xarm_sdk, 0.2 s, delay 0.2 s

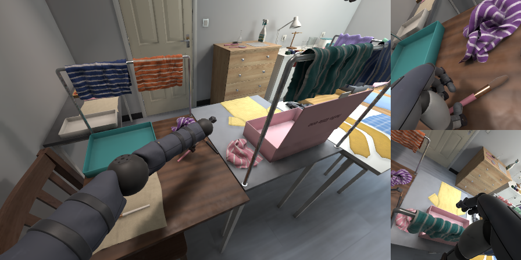R 433 -390 1390, 0 0 -100, 100 0 0, 96, tips 15 -12 123, 21 106 124, 4 106 125, -13 107 122, -28 104 102. L 660 -53 814, 0 0 -100, -72 -69 0, 11, tips 18 -29 106, 18 -65 108, 6 -44 74, -10 -40 66, -21 -39 60. Base. Head -9 40. Camera 135 -14 1372, 76 -12 -64, -16 -99 0
right.set_servo_cartesian([433.1, -390.0, 1389.8, 179.9, 0.0, 90.0])
right.set_gripper_position(850)
right.move_thumb(14.9, -12.0, 123.1)
right.move_index(21.1, 105.6, 124.2)
right.move_middle(3.9, 106.3, 125.3)
right.move_ring(-12.5, 106.7, 121.6)
right.move_little(-28.1, 104.4, 102.2)
left.set_servo_cartesian([659.7, -53.5, 814.2, 179.8, 0.1, -46.0])
left.set_gripper_position(96)
left.move_thumb(17.8, -28.7, 106.2)
left.move_index(17.7, -65.1, 107.6)
left.move_middle(6.4, -43.8, 73.9)
left.move_ring(-9.6, -40.3, 66.0)
left.move_little(-21.1, -38.7, 59.7)
base.move(0.0, 0.0, 0.0)
head.move(-9.0, 39.6)

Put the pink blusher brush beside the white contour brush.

right.set_servo_cartesian([433.0, -390.2, 1389.6, 180.0, 0.0, 90.0])
left.set_servo_cartesian([662.3, -54.1, 814.4, 180.2, -0.3, -46.1])
left.set_gripper_position(94)
left.move_thumb(17.9, -28.8, 106.3)
left.move_index(17.6, -64.8, 107.6)
left.move_middle(6.4, -43.6, 73.5)
left.move_ring(-9.6, -40.3, 66.1)
left.move_little(-20.9, -38.6, 59.7)
base.move(-0.1, 0.0, 0.0)
